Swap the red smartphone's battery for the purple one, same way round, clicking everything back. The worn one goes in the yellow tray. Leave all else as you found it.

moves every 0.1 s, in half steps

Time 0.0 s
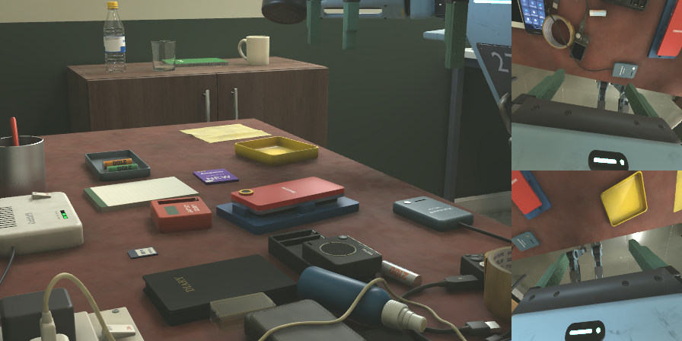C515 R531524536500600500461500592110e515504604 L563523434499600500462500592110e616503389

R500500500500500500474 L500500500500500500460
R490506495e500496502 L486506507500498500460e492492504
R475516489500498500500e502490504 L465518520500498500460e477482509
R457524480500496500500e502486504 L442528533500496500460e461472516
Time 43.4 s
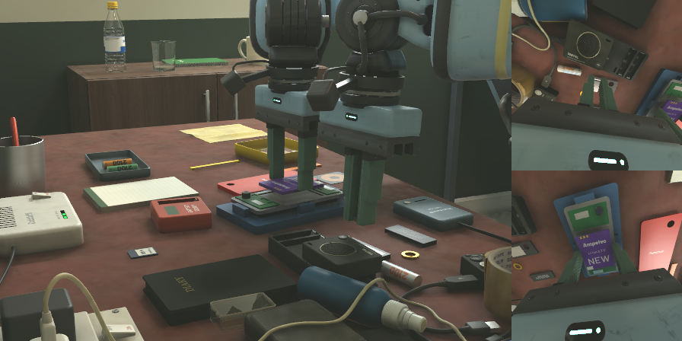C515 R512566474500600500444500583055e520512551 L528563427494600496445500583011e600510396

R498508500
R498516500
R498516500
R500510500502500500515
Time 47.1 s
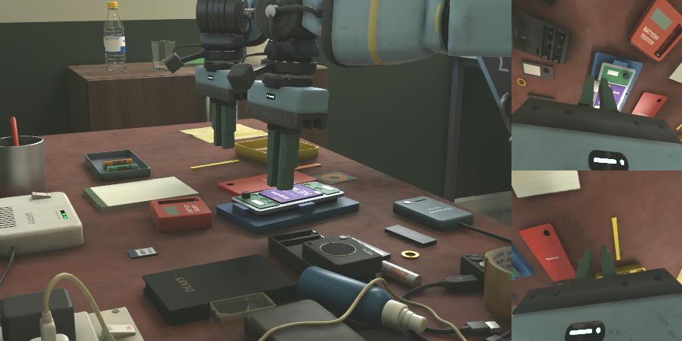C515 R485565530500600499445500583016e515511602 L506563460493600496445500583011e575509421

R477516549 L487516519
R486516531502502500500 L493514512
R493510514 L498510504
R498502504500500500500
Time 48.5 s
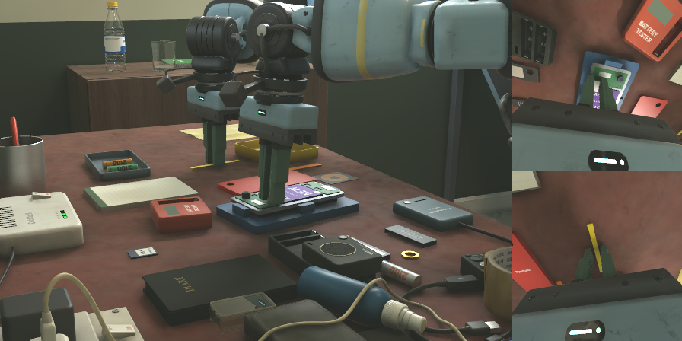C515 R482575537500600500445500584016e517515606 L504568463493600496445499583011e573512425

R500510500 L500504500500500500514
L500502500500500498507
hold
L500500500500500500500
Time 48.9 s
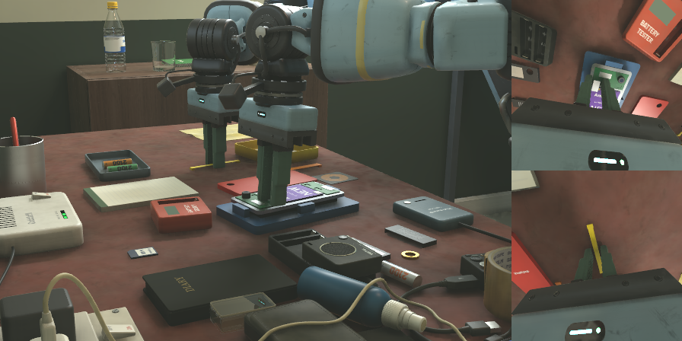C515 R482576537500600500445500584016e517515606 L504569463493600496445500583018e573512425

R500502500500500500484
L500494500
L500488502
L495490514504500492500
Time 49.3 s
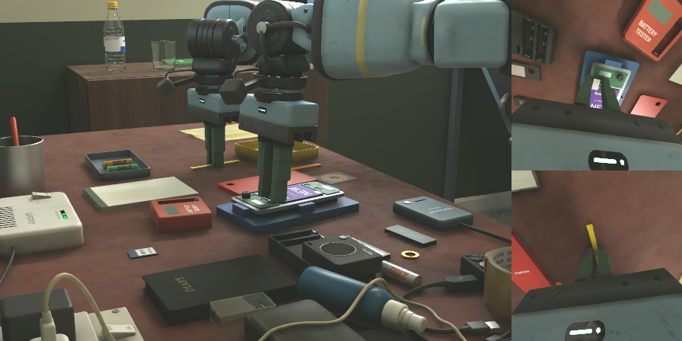C515 R482576537500600500445500584007e517515606 L504567463494600496445500583018e573512425

L493496526509500486500
L495504520507500490500
L498508506
L500510500
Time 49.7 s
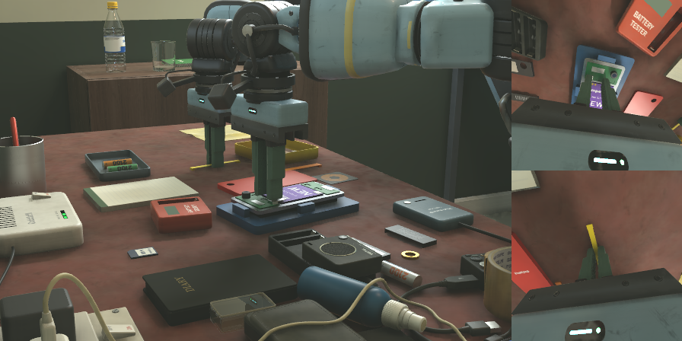C515 R482576537500600500445500584007e517515606 L503568466500600500445500583018e571512429

L500512500
hold
L500508500
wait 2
R500490500 L500496500
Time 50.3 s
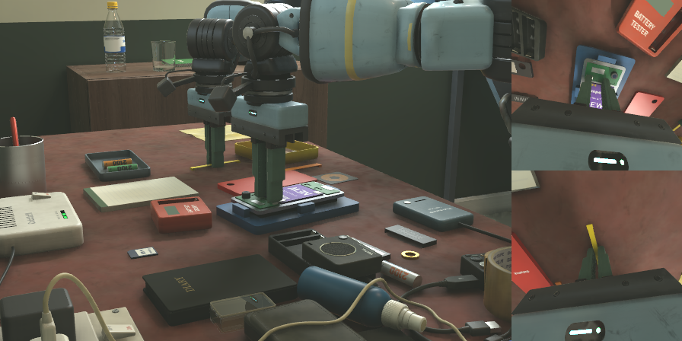C515 R482576538500600500445500584007e517515606 L503568466500600500445500583018e571513430

R500476498 L500484498500500500540
R507462480e493478488 L509476486500500500540
R518460461 L521478475500500500540
R530464434 L534484460500500500540e527490451
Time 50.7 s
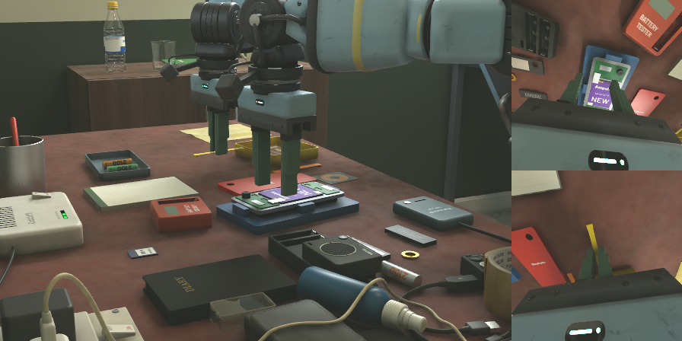C515 R484568532500600500445500584007e516512604 L506564463500600500445500583057e573511426

R537470412 L541490452500500500527e535488442
R541478402 L543496448
R543486402 L545500446
R543490402 L545502446500502498500
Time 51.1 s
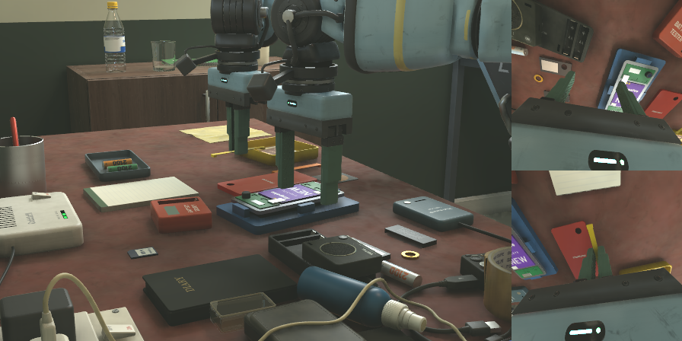C515 R494564511500600500445500584007e513511588 L516563451499600500445500583076e581510413

R543496402 L545506448
R543498400 L545510450
R543502402498498500500 L543514450
R539504412 L538520456e544504464
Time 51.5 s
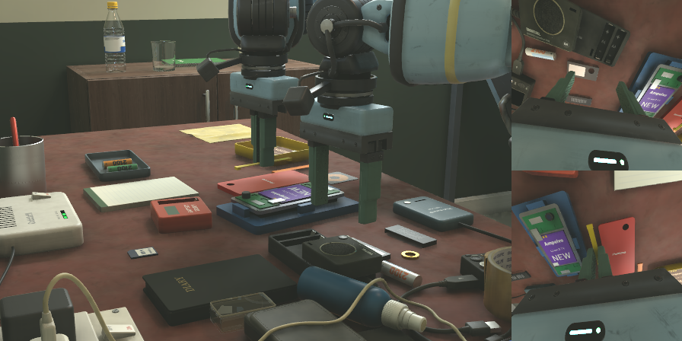C515 R504564489500600500444500583007e515511568 L526566440500600500445500584076e591512403

R534508424 L532524464e538504472
R525512441500500502500 L521524475
R516514463 L511522489
R507508482 L504512496
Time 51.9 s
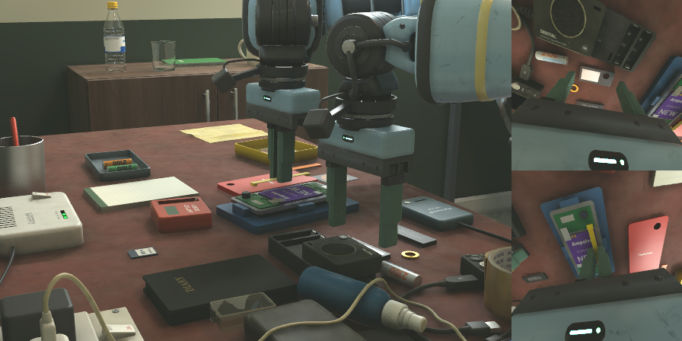C515 R509566478500600500444500583007e518512555 L530571436500600500445500584076e597513399

hold
L500500500
hold
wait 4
R500508500 L500512500
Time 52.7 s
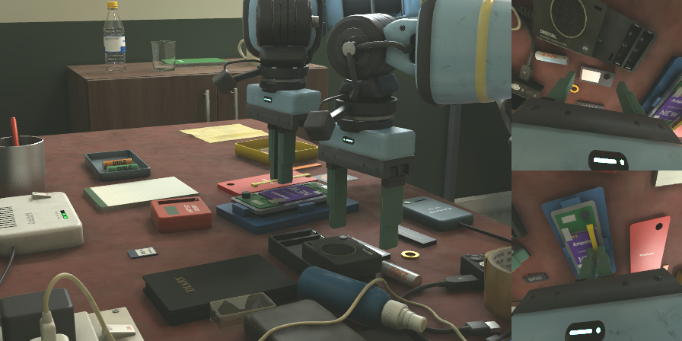C515 R509566478500600500444500583007e518512555 L530571436500600500445500584076e597514399

R500516500 L500524500502498500500
R500516500 L500522500
R500510500500500500514 L498512500
R500504500500500500507 L500506500
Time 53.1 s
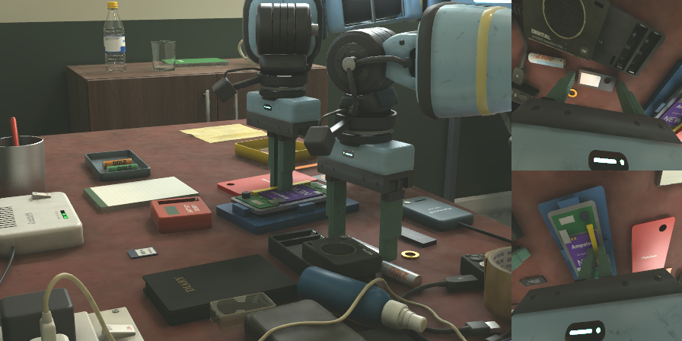C515 R509569478500600500444500583014e518513555 L530575436500600501444500583076e597516399

hold
hold
L500500500500500500483
R500494500
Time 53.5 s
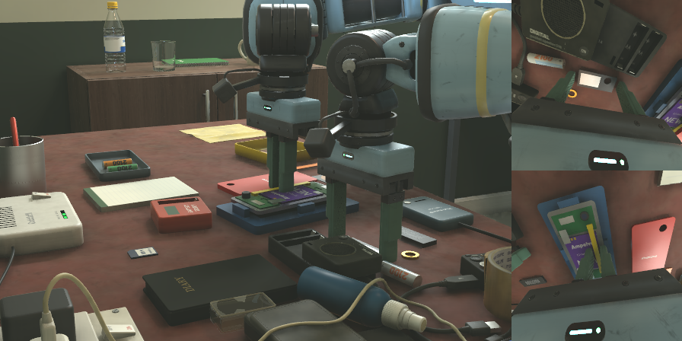C515 R509569478500600500444500583014e518513555 L530575436500600501445500583074e598516399

R502488498
R507490490
R511496485
R509502488 L500500500500500500494
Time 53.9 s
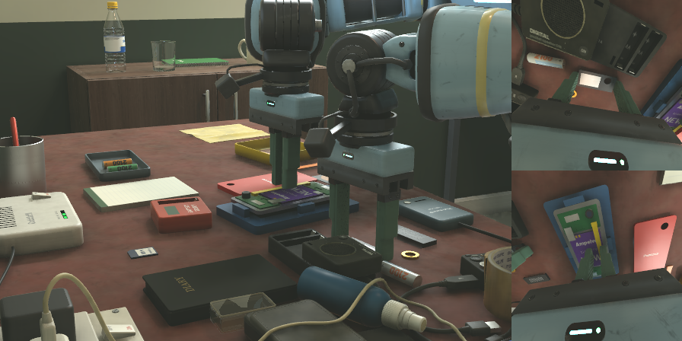C515 R510567476500600500444500583014e519512553 L530575436500600501445500583065e598516399

R502506494
R500512500
R500514500
hold
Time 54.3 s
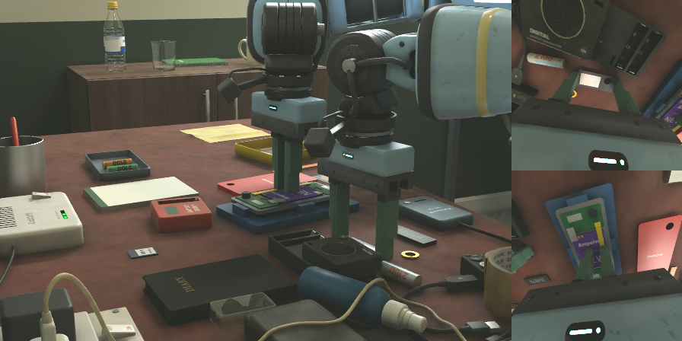C515 R510569475500600500444500583014e519513552 L530575436500600500445500583065e598516399

hold
hold
R500496500 L500488500
R500484506500500500506 L498476500
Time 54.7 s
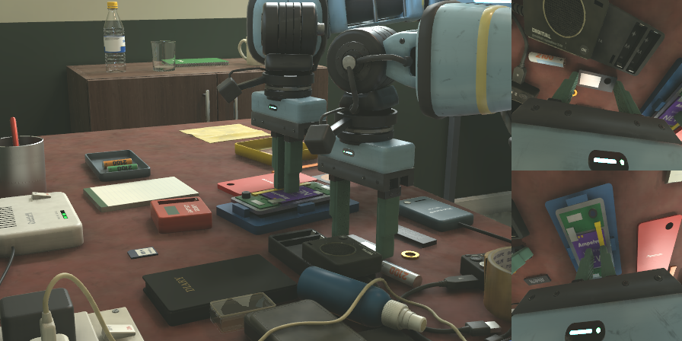C515 R510568475500600500444500583016e519513552 L530573436500600501445500583065e598515399

R505476526 L498474500
R507478554 L500478500
R510484581 L498476498
R513490599500500498500 L494474496
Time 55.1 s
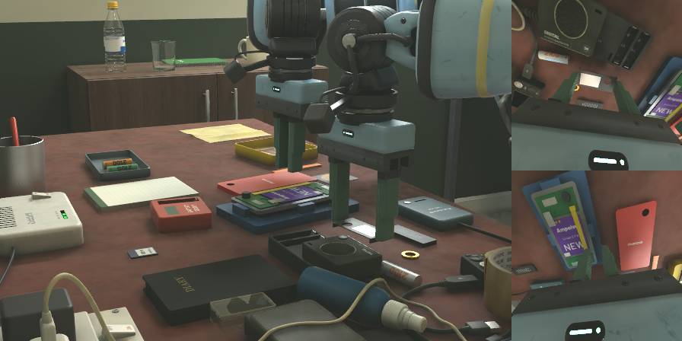C515 R512564489499600499444500583020e515511564 L529568435500600500445500583065e597513399

R516496605 L490474495
R516498609 L488476493
R514502609 L485478489498500500500
R514506605500502498500 L481484487e490484505
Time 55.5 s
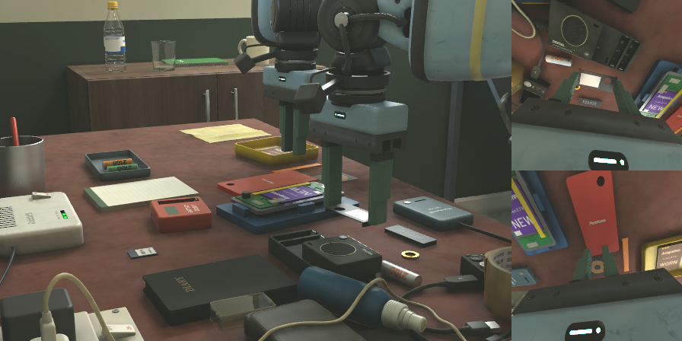C515 R515564513499600499445500583020e513512588 L526563434500600500445500583065e596511400

R515512599e513498597 L479490487
R511516585 L483496487
R509518561502500498500 L489502489
R506520536 L492506494
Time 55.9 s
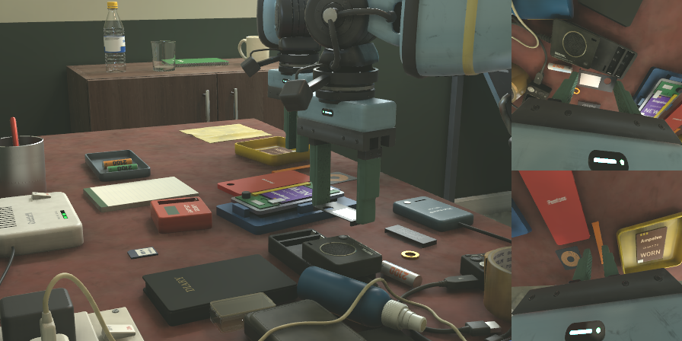C515 R517567529500600499445500584020e517512606 L523562431500600500445500583065e594509401

R501512516
hold
hold
hold
R502520500
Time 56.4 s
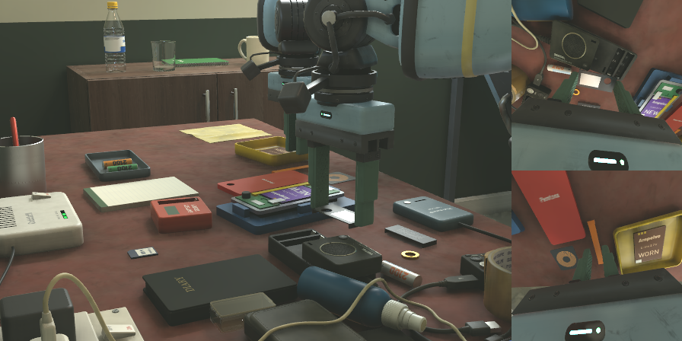C515 R517568530500600500445500584020e517513608 L523563431500600500445500583065e594510401

R502536500
R500534500
R498524500
R500516500
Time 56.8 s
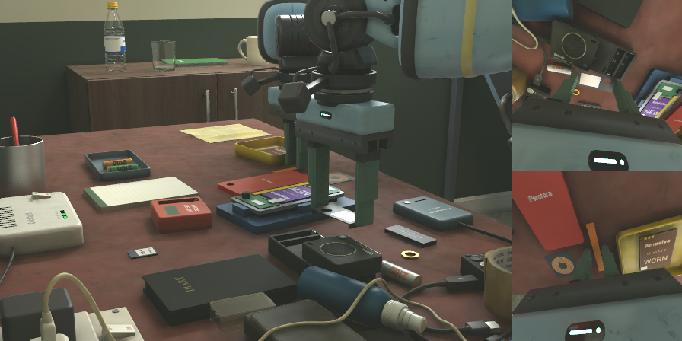C515 R517575530500600500445500584020e518516608 L523563431500600500445500583065e594510401

R500510500
hold
hold
R500502500500500500488
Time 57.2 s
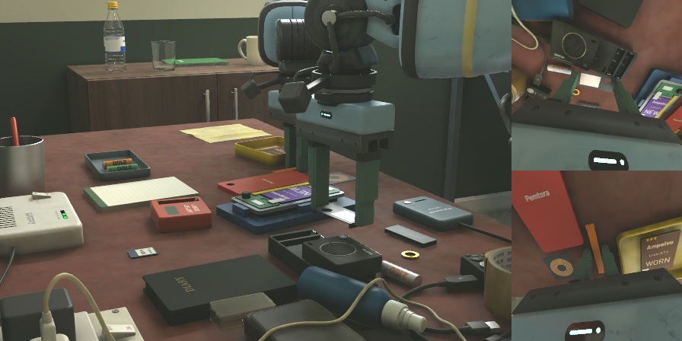C515 R517576530500600500445500584020e518517608 L523563431500600500445500583065e594510401

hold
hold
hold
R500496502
